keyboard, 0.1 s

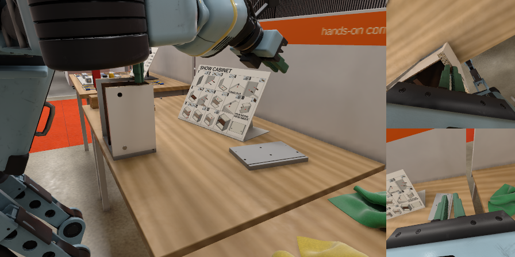R 209 57 616, 72 50 48, 56 0 -83, 14. L -171 114 799, 2 100 0, -28 0 -96, 6. Base. Camera 1139, 0 33 94, 100 -1 0

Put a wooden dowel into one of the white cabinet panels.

L> z15
